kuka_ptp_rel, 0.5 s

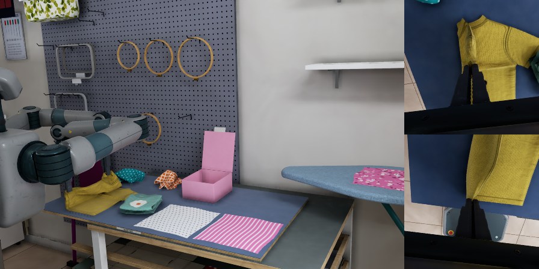R joints 96 4 -91 115 -85 88 -67, 410 89 107, 0 -1 -100, -2 -100 1, 2. L joints 99 21 -97 92 98 -86 69, 626 58 124, 0 0 -100, -2 -100 -1, 5. Torso joints 525. Base. Camera -768 -1228 657, 86 47 -20, 47 -88 -4

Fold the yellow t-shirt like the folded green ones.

R: PTP_REL {A1 -0.52, A2 -3.70, A3 -0.32, A4 -4.21, A5 -0.54, A6 -0.09, A7 -0.51}
R: GRIP(0.0)
L: PTP_REL {A1 -0.23, A2 4.31, A3 0.19, A4 1.81, A5 -0.58, A6 -0.47, A7 -2.41}
L: GRIP(0.0)
